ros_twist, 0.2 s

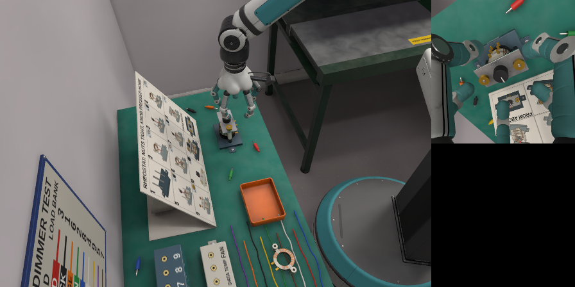R 665 8 159, 0 0 -100, 87 49 0, 77, tips 0 -47 147, 44 -14 147, 27 37 146, -27 37 146, -44 -14 147. Camera 555 717 884, 16 -60 -78, -98 -17 -7

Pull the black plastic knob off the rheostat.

twist: {linear: {x: 0.004, y: -0.008, z: -0.056}, angular: {x: 0.00, y: 0.04, z: -0.50}}
gripper: {position: 0.079}
thumb: {thumb_x: 0.000, thumb_y: 0.000, thumb_z: 0.000}
index: {index_x: 0.000, index_y: 0.000, index_z: 0.000}
middle: {middle_x: 0.000, middle_y: 0.000, middle_z: 0.000}
ring: {ring_x: 0.000, ring_y: 0.000, ring_z: 0.000}
little: {little_x: 0.000, little_y: 0.000, little_z: 0.000}
